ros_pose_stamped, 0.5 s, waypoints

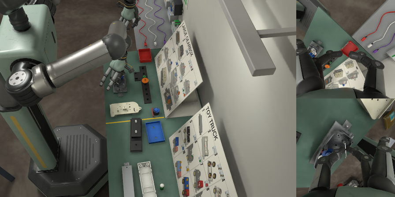R 379 76 57, -25 -22 -94, -66 -68 33, 0, tips 0 -10 146, 23 90 139, 0 8 147, -23 88 139. L 480 342 173, -3 -2 -100, 78 62 -4, 14, tips 0 17 129, 23 -102 130, 0 -15 131, -23 -103 129. Base. Camera 445 -957 1251, 6 60 -80, 99 -10 0
right_pose: {position: {x: 0.3788, y: 0.0755, z: 0.0567}, orientation: {x: 0.913, y: -0.372, z: -0.074, w: 0.149}}
right_gripper: {position: 0.0000}
right_thumb: {thumb_x: 0.0000, thumb_y: -0.0097, thumb_z: 0.1456}
right_index: {index_x: 0.0230, index_y: 0.0901, index_z: 0.1392}
right_middle: {middle_x: 0.0000, middle_y: 0.0075, middle_z: 0.1470}
right_ring: {ring_x: -0.0230, ring_y: 0.0881, ring_z: 0.1394}
left_pose: {position: {x: 0.4795, y: 0.3421, z: 0.1732}, orientation: {x: -0.433, y: -0.901, z: 0.017, w: 0.009}}
left_gripper: {position: 0.0137}
left_thumb: {thumb_x: 0.0000, thumb_y: 0.0166, thumb_z: 0.1290}
left_index: {index_x: 0.0230, index_y: -0.1015, index_z: 0.1302}
left_middle: {middle_x: 0.0000, middle_y: -0.0148, middle_z: 0.1306}
left_ring: {ring_x: -0.0230, ring_y: -0.1027, ring_z: 0.1291}
base: {forward: 0.0000, left: 0.0000, turn_left: 0.000}

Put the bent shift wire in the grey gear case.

right_pose: {position: {x: 0.3788, y: 0.0757, z: 0.0545}, orientation: {x: 0.914, y: -0.372, z: -0.071, w: 0.143}}
right_thumb: {thumb_x: 0.0000, thumb_y: -0.0045, thumb_z: 0.1432}
right_index: {index_x: 0.0230, index_y: 0.0952, index_z: 0.1352}
right_middle: {middle_x: 0.0000, middle_y: 0.0007, middle_z: 0.1440}
right_ring: {ring_x: -0.0230, ring_y: 0.0882, ring_z: 0.1393}
left_pose: {position: {x: 0.4795, y: 0.3422, z: 0.1732}, orientation: {x: -0.433, y: -0.901, z: 0.017, w: 0.008}}
left_thumb: {thumb_x: 0.0000, thumb_y: 0.0171, thumb_z: 0.1291}
left_index: {index_x: 0.0230, index_y: -0.1022, index_z: 0.1287}
left_middle: {middle_x: 0.0000, middle_y: -0.0151, middle_z: 0.1309}
left_ring: {ring_x: -0.0230, ring_y: -0.1021, ring_z: 0.1296}
base: {forward: 0.0000, left: -0.0004, turn_left: -0.001}
